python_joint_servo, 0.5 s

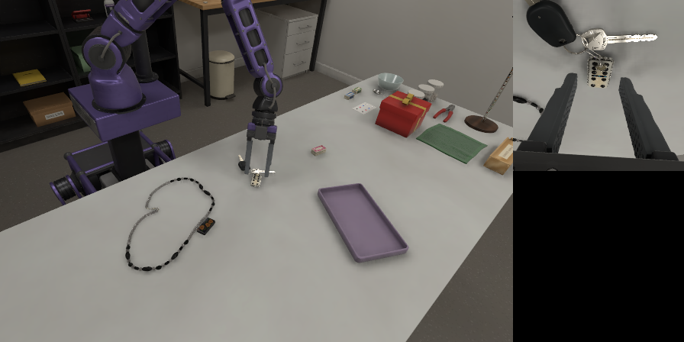R joints -54 42 -18 112 -30 31 117, 447 201 782, 29 -35 -89, 77 63 0, 47. Torso joints 62. Camera 950 -297 1370, -55 54 -64, 66 75 6
arm.servo_j([-0.940, 0.739, -0.322, 1.947, -0.520, 0.544, 2.041])
arm.gripper.move(0.047)
torso.move(0.062)

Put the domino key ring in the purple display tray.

arm.servo_j([-0.944, 0.780, -0.328, 1.942, -0.522, 0.510, 2.057])
